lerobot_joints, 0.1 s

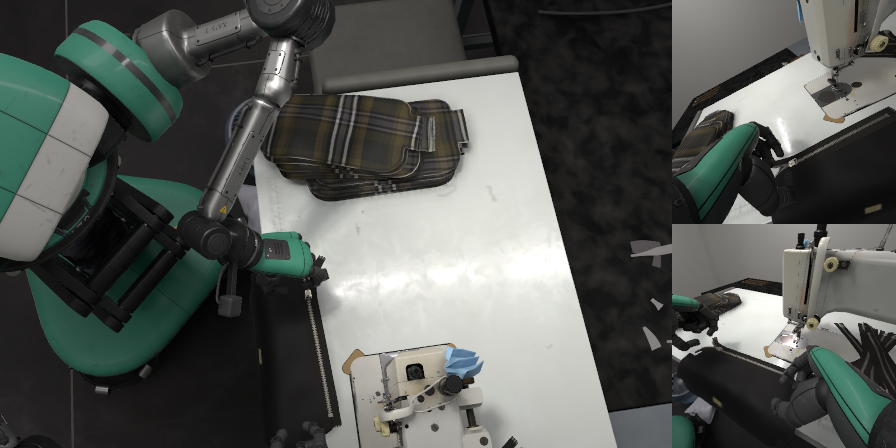R joints 93 23 -48 62 100 -85 -10, 642 -45 61, -47 33 -82, 59 80 -1, 12, tips 15 28 124, 15 66 125, 6 44 74, -10 40 66, -22 39 59. L joints -30 139 62 132 76 -89 139, 505 129 53, 16 -14 -98, -66 -75 0, 11, tips 18 -29 106, 18 -65 108, 6 -43 74, -10 -40 66, -22 -39 60. Torso joints 73. Camera 689 -15 1076, -18 25 -95, 80 60 1
{"right_j1.pos": 92.6, "right_j2.pos": 23.4, "right_j3.pos": -48.2, "right_j4.pos": 61.6, "right_j5.pos": 99.6, "right_j6.pos": -84.9, "right_j7.pos": -10.2, "right_grip.pos": 13, "right_thumb_x.pos": 15.1, "right_thumb_y.pos": 27.7, "right_thumb_z.pos": 124.1, "right_index_x.pos": 15.4, "right_index_y.pos": 65.8, "right_index_z.pos": 125.2, "right_middle_x.pos": 6.2, "right_middle_y.pos": 43.7, "right_middle_z.pos": 74.5, "right_ring_x.pos": -9.9, "right_ring_y.pos": 40.2, "right_ring_z.pos": 66.0, "right_little_x.pos": -21.7, "right_little_y.pos": 39.2, "right_little_z.pos": 59.4, "left_j1.pos": -29.7, "left_j2.pos": 139.1, "left_j3.pos": 62.0, "left_j4.pos": 131.8, "left_j5.pos": 75.5, "left_j6.pos": -89.0, "left_j7.pos": 139.5, "left_grip.pos": 11, "left_thumb_x.pos": 17.7, "left_thumb_y.pos": -28.7, "left_thumb_z.pos": 106.5, "left_index_x.pos": 17.7, "left_index_y.pos": -65.3, "left_index_z.pos": 107.8, "left_middle_x.pos": 6.3, "left_middle_y.pos": -43.5, "left_middle_z.pos": 74.3, "left_ring_x.pos": -9.8, "left_ring_y.pos": -40.1, "left_ring_z.pos": 66.0, "left_little_x.pos": -21.6, "left_little_y.pos": -39.2, "left_little_z.pos": 59.8, "t1.pos": 73.4}

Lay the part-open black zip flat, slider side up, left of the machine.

{"right_j1.pos": 91.7, "right_j2.pos": 23.0, "right_j3.pos": -48.4, "right_j4.pos": 61.5, "right_j5.pos": 99.2, "right_j6.pos": -84.1, "right_j7.pos": -10.7, "right_grip.pos": 13, "right_thumb_x.pos": 15.6, "right_thumb_y.pos": 27.7, "right_thumb_z.pos": 124.7, "right_index_x.pos": 15.3, "right_index_y.pos": 66.2, "right_index_z.pos": 125.3, "right_middle_x.pos": 5.6, "right_middle_y.pos": 43.7, "right_middle_z.pos": 73.7, "right_ring_x.pos": -10.0, "right_ring_y.pos": 40.9, "right_ring_z.pos": 65.8, "right_little_x.pos": -21.3, "right_little_y.pos": 38.5, "right_little_z.pos": 59.0, "left_j1.pos": -30.6, "left_j2.pos": 138.8, "left_j3.pos": 60.6, "left_j4.pos": 131.6, "left_j5.pos": 73.7, "left_j6.pos": -88.0, "left_j7.pos": 139.6, "left_grip.pos": 12, "left_thumb_x.pos": 17.6, "left_thumb_y.pos": -28.3, "left_thumb_z.pos": 106.3, "left_index_x.pos": 17.4, "left_index_y.pos": -65.5, "left_index_z.pos": 108.1, "left_middle_x.pos": 6.3, "left_middle_y.pos": -43.5, "left_middle_z.pos": 74.4, "left_ring_x.pos": -9.9, "left_ring_y.pos": -39.9, "left_ring_z.pos": 66.4, "left_little_x.pos": -21.4, "left_little_y.pos": -39.3, "left_little_z.pos": 59.9, "t1.pos": 73.3}
